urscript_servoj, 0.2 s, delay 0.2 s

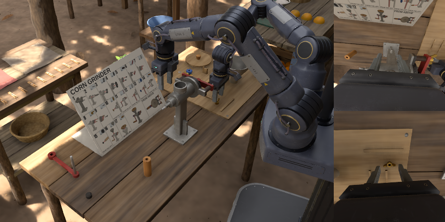R joints 34 67 50 113 91 -65 -98, 412 -143 854, 0 0 -100, 18 98 0, 52. L joints -18 47 -6 72 -16 67 7, 567 107 1045, 0 0 -100, -25 -97 0, 43. Torso joints 597. Base. Camera 94 1148 1856, 32 -70 -64, -91 -41 -1
servoj([0.5935, 1.1754, 0.8770, 1.9642, 1.5961, -1.1310, -1.7182]) # right
rq_move(135) # right
servoj([-0.3099, 0.8196, -0.1030, 1.2549, -0.2876, 1.1646, 0.1146]) # left
rq_move(154) # left
set_torso([0.597])
set_base([0.000, 0.000, 0.0000])

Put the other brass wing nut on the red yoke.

servoj([0.5890, 1.2232, 0.8256, 1.9436, 1.5391, -1.0954, -1.7003]) # right
set_base([0.000, 0.000, -0.0001])
